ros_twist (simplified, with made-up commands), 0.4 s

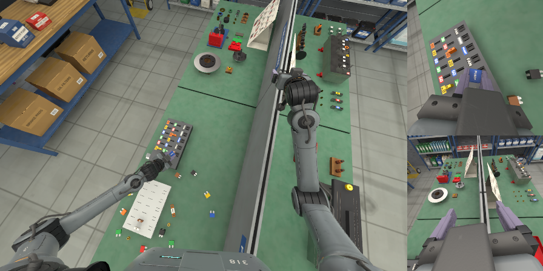R 684 -314 512, 85 -19 -49, -16 -98 9, 94. L 414 210 121, 62 -27 -74, -69 -63 -35, 27. Base. Camera 216 3 974, 36 2 -93, 6 -100 0

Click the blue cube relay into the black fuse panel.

right_twist: {linear: {x: 0.000, y: 0.000, z: 0.000}, angular: {x: 0.00, y: 0.00, z: 0.00}}
right_gripper: {position: 0.094}
left_twist: {linear: {x: 0.222, y: -0.089, z: -0.017}, angular: {x: -0.74, y: 0.17, z: 1.08}}
left_gripper: {position: 0.000}
cmd_vel: {linear: {x: 0.000, y: 0.000}, angular: {z: 0.000}}
